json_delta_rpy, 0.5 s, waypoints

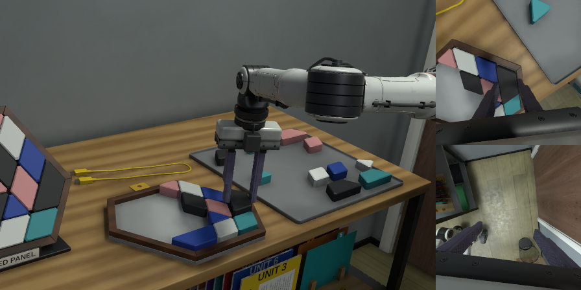R 483 -473 226, 0 0 -100, 0 -100 0, 128. L 269 529 53, -1 0 -100, -20 -98 0, 46. Base. Camera -821 1101 692, 83 -39 -39, -37 -92 11

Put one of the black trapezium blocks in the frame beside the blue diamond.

{"right": {"position": {"x": -0.1, "y": -0.1, "z": -0.3}}, "left": {"position": {"x": 0.0, "y": -0.9, "z": -5.6}, "rotation": {"roll": 0.0, "pitch": -0.1, "yaw": 0.0}, "grip": 0.47}, "base": {"forward": -0.2, "left": 0.0, "turn_left": 0.0}}
